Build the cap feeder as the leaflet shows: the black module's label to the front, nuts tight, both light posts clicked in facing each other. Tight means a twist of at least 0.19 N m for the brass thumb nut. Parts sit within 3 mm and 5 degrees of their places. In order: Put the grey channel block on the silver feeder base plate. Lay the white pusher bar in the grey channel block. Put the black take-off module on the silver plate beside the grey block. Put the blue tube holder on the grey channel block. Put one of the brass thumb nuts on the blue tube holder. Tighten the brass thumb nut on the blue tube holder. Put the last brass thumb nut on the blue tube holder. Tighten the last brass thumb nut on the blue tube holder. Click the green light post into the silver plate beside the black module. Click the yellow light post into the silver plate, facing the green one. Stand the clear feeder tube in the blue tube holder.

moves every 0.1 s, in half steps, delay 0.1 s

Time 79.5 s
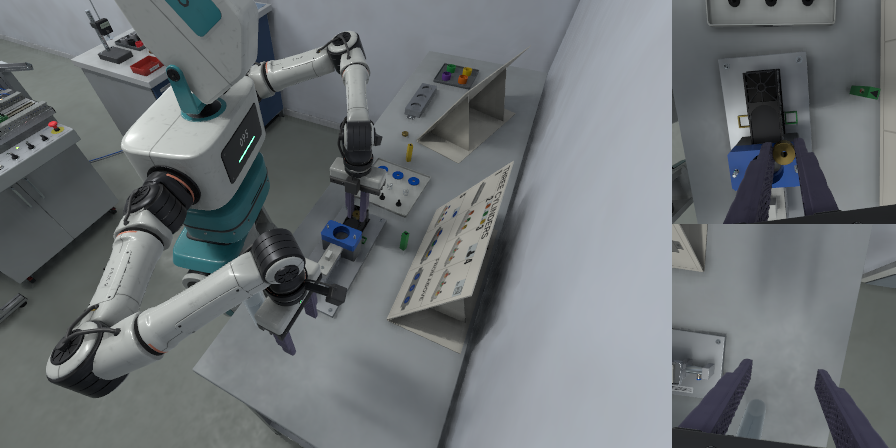C551 R477669320500600500454500411073e411624292 L508686408499600500592501460024e503609479

L498524474
L501518494
hold
hold
hold
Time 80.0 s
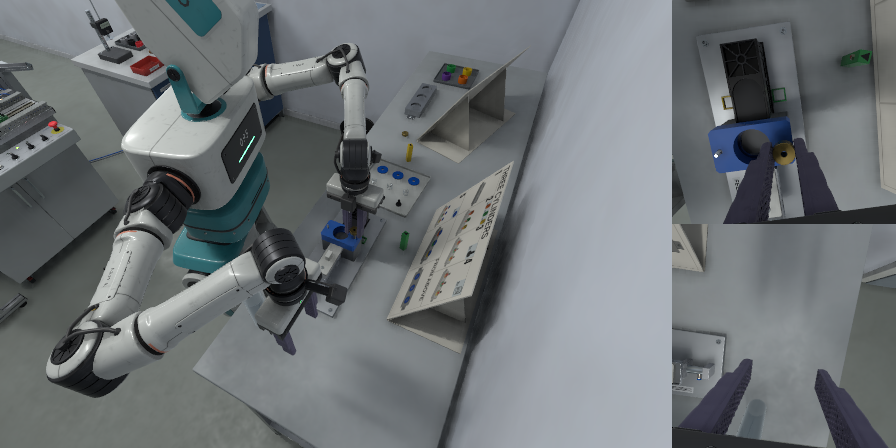C551 R477669320500600500454500411073e411624293 L506690397499600499589500454024e503611472

L502502500
L502506500
L502508498
L500508498
L500508500
L500510502
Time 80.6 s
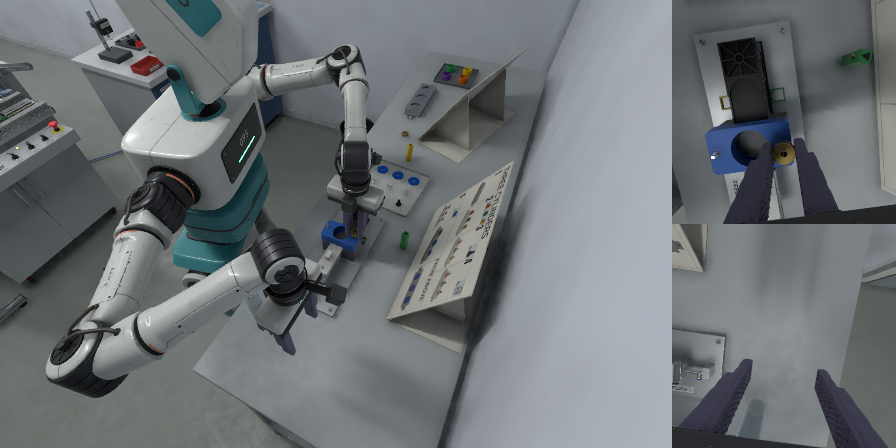C551 R477669320500600500454500411073e411624292 L506691397499600499589500454024e503612471

L500512500
L500512500
hold
L500502500
hold
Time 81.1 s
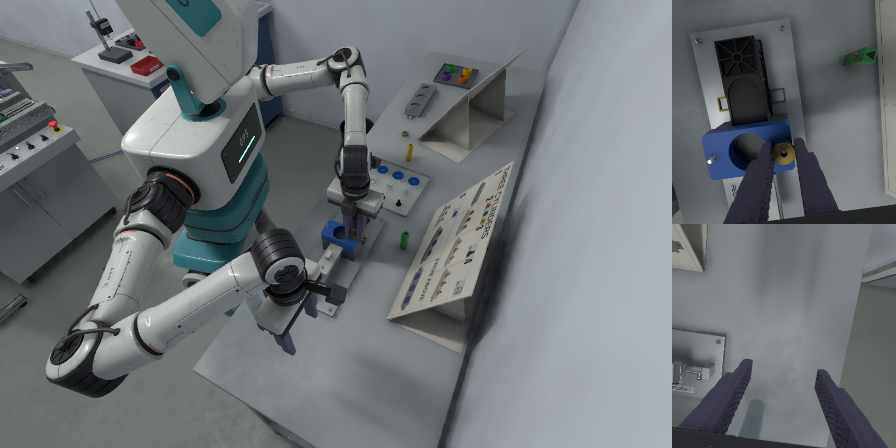C551 R477669320500600500454500411073e411624292 L506694397500600499589500454024e503613471

hold
L500500500500508500500
L500500500500516498500
L500500500500530498500
L500500500500548500500
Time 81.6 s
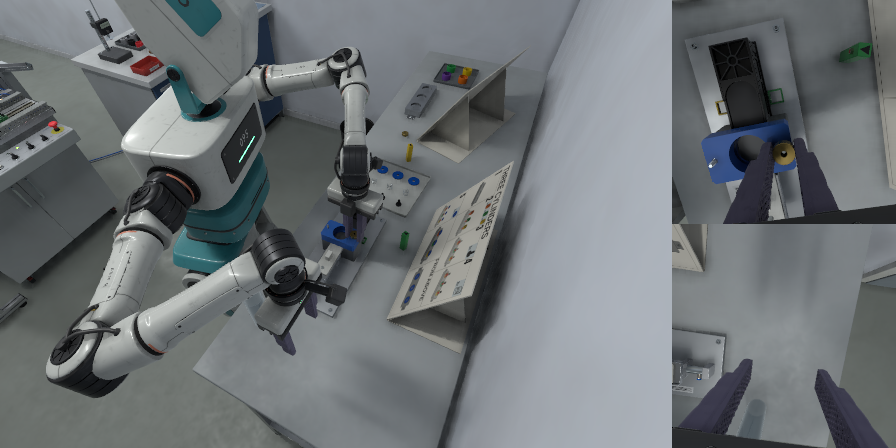C551 R477669320500600500454500411073e411624292 L506694397500600500585500447024e503614471

L502500500500576500500
L502500500500600498500
L502500500500612498500
L502500500500614500500
L502500500498614500500
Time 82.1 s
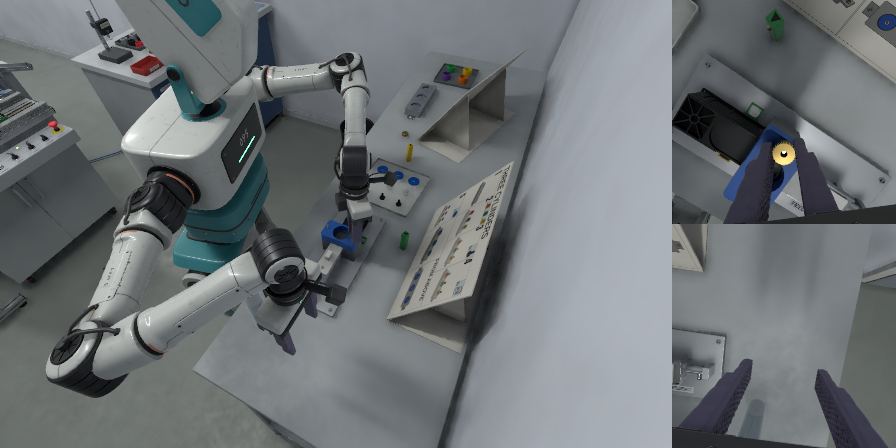C551 R477669320500600500454500411073e411624292 L506694397500600500516500401024e504617472

L502502500498614500500
L502502500500614500500
L502502498500614498500
L502502498498614500500
L502502498498614500500
